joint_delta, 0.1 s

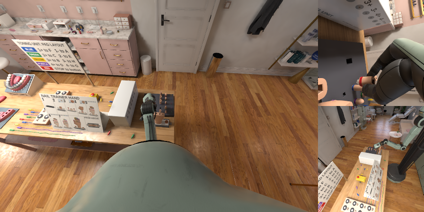R joints -3 4 112 -10 -64 -35, 642 -24 986, 31 -49 -82, 89 45 6, 5, tips 19 40 148, 21 73 150, 8 54 76, -14 52 68. Torso joints 752. Base. Head -6 55. Camera 102 -7 1722, 57 -6 -82, -10 -99 0

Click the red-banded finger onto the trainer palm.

R442509508381447634495t504532487i506467485m500499501r500500500 B500500500 E499500
